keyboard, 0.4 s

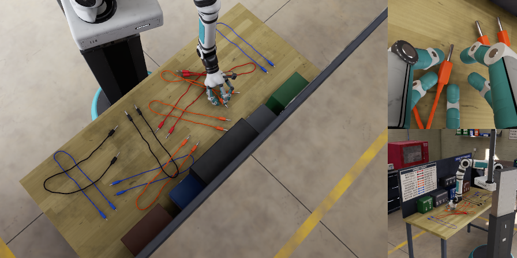R 182 1323 575, 33 71 -62, -94 21 -26, 42, tips 0 -30 146, 28 -9 147, 17 24 146, -16 23 146, -26 -10 146. Base. Camera 1351, 4 95 31, 100 -4 0

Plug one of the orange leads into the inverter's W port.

> x26 thumb 0 15 0 index -13 5 0 middle -8 -11 0 ring 2 -3 0 little 3 1 0
